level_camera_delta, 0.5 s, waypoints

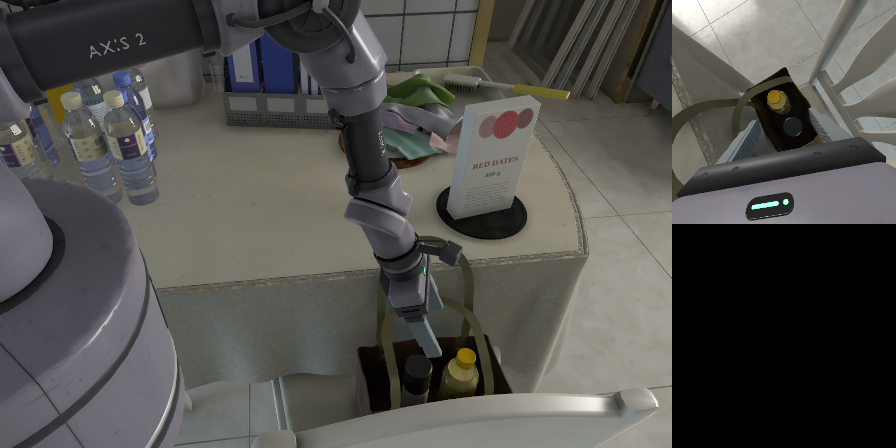R 161 685 523, 40 92 -6, -17 1 -98, 84. Camera 1450, 0 66 75, 100 0 0

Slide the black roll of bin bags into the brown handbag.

R499407499499500501504
